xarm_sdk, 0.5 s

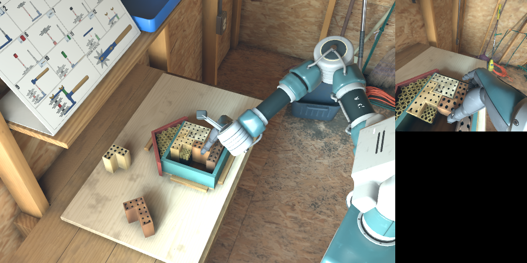R 551 -212 108, 47 9 -88, 20 -98 0, 67, tips 15 -9 124, 15 102 125, 6 44 74, -10 41 66, -21 39 59. Base. Camera 116 481 1077, 38 -54 -75, -82 -57 -1
arm.set_servo_cartesian([551.2, -212.1, 108.0, 179.8, -28.6, 11.5])
arm.set_gripper_position(589)
arm.move_thumb(14.6, -8.6, 124.1)
arm.move_index(14.8, 102.1, 124.8)
arm.move_middle(6.4, 43.7, 74.3)
arm.move_ring(-9.8, 40.5, 66.0)
arm.move_little(-21.2, 38.8, 59.0)
base.move(0.0, 0.0, 0.0)

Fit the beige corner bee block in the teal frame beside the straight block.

arm.set_servo_cartesian([550.8, -211.7, 158.3, 179.8, -28.6, 11.5])
arm.set_gripper_position(586)
arm.move_thumb(14.7, -8.7, 124.3)
arm.move_index(14.8, 102.4, 125.2)
arm.move_middle(6.4, 43.7, 74.5)
arm.move_ring(-9.8, 40.5, 66.4)
arm.move_little(-20.6, 39.0, 58.7)
